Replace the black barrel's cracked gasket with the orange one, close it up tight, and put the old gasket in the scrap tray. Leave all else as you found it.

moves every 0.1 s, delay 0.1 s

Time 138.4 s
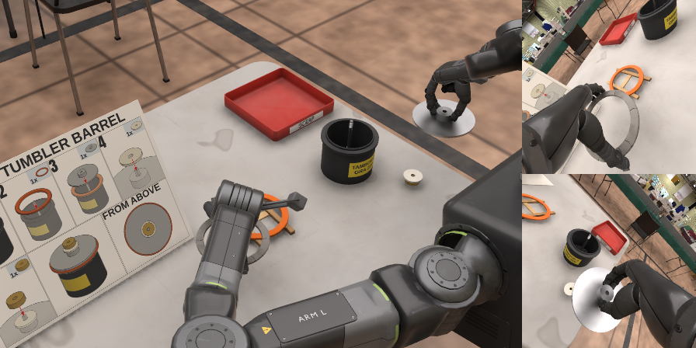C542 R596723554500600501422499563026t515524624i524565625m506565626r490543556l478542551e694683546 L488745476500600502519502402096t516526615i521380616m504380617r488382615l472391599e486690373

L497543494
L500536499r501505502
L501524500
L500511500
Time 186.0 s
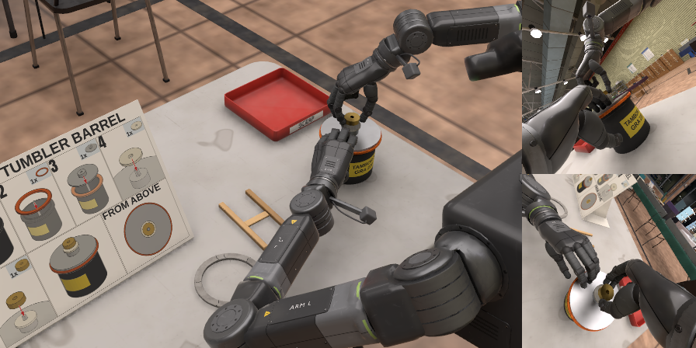C542 R549730558501600500400501508028t515525624i524568625m507568625r491540560l479540554e651674561 L545745541525560576479580443060t515491625i521416625m504415625r488415622l473413609e493738421

R500501501500543500500 Li500510500
R500500501499545500500i499498499r499501498l500501498
R499501501500549500500i500497499
R499501501500554500500t501510498i500496499m499494498
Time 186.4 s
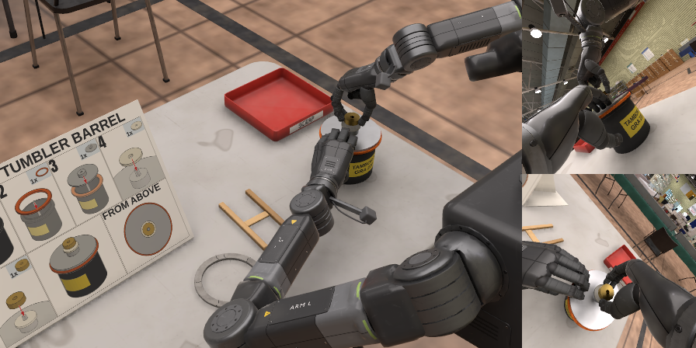C542 R549730558500600500423500564028t515525624i524568625m507568625r490540557l479540552e644667560 L545745541525560576479580443060t515491625i521416625m504415625r488415622l473413609e493738421

R499500501500559499500t501509498m499495498r500501499l500501499
R500500502500561499500t501511497m499494498e445486487
R500501501500561500500t501513497i499496499r500502499
R500500501500561500500t502514497
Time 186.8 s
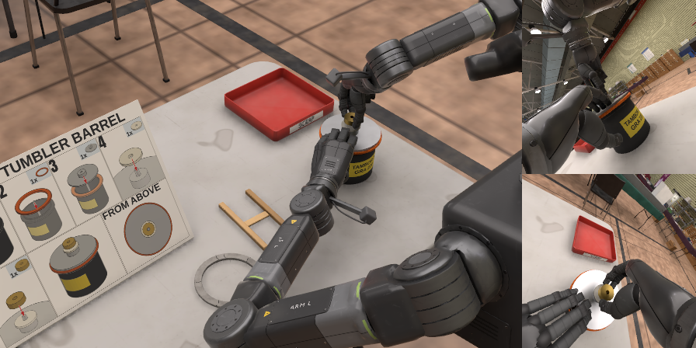C542 R549730558500600500494500600027t515525624i524567625m506567625r490541556l478541551e624663556 L545745541525560576479580443060t515491625i521416625m504415625r488415622l473413609e493738421

R500501501499561499500e451501482
R500501501499560499500i499496499e452496477
R500500502499561499500r500501500e459498477
R500500502499562500500
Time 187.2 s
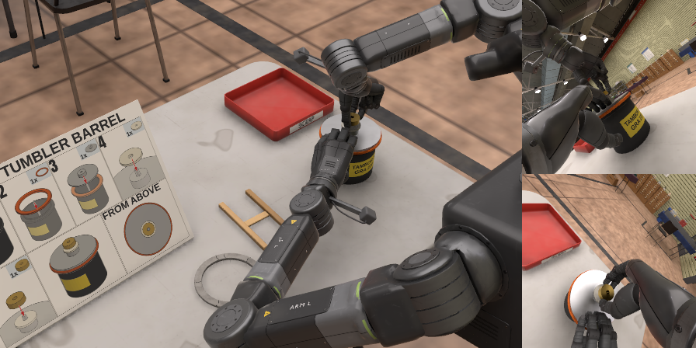C542 R549730558500600500569500572027t514525624i524567625m505567625r490542556l478541551e606662548 L545745541525560576479580443060t515491625i521416625m504415625r488415622l473413609e493738421

R501501501499541500500t502507498i499498499m500497499e478504489 Lm500528493
R501501501499497500500t501501500i500499500m500499500r500499500
R501500501499459500500t500499500i500501500m500501500 Li499510499
R501500501499442500500t500499500i500502500m500502500e532484511
